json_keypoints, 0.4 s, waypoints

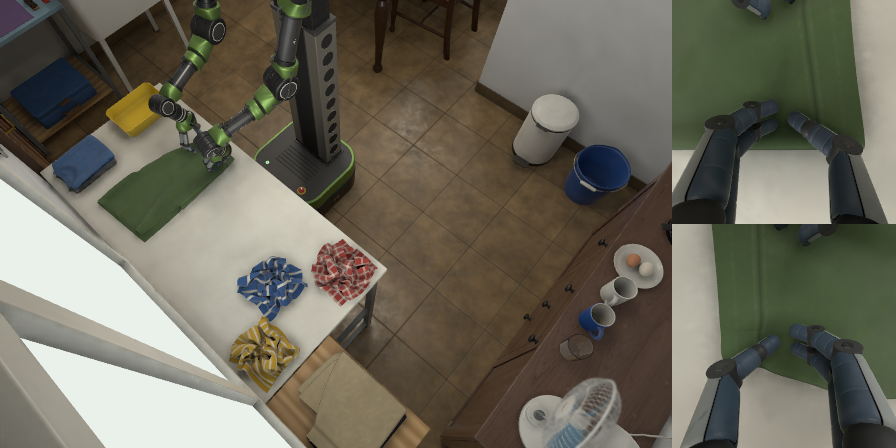R 491 -63 268, 22 35 -91, 94 17 29, 10, tips 0 -13 145, 12 15 147, -12 14 147. L 492 63 266, 22 -35 -91, -94 16 -29, 11, tips 0 13 145, 12 -14 147, -12 -15 147. Base. Camera 851 1135 1827, -29 -31 -91, -68 73 -3
{"right": {"points": [464.6, -105.0, 376.8, 476.9, -65.4, 263.2, 505.6, -60.3, 272.2], "thumb": [0.0, -13.2, 145.1], "index": [11.5, 14.5, 146.7], "middle": [-11.5, 14.1, 146.6]}, "left": {"points": [465.6, 105.5, 375.2, 478.0, 65.8, 261.6, 506.8, 60.8, 270.6], "thumb": [0.0, 13.1, 144.5], "index": [11.5, -14.5, 146.7], "middle": [-11.5, -14.5, 146.6]}, "base": [0.0, 0.0, 0.000]}

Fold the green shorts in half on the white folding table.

{"right": {"points": [441.6, -103.9, 372.5, 451.6, -64.7, 258.1, 484.7, -58.8, 268.4], "thumb": [0.0, -18.5, 146.7], "index": [11.5, 14.4, 146.7], "middle": [-11.5, 14.7, 146.8]}, "left": {"points": [443.7, 104.2, 371.1, 454.0, 64.9, 256.8, 486.7, 59.2, 267.0], "thumb": [0.0, 17.6, 146.4], "index": [11.5, -15.1, 146.6], "middle": [-11.5, -14.4, 146.6]}, "base": [-0.1, -0.1, 0.000]}
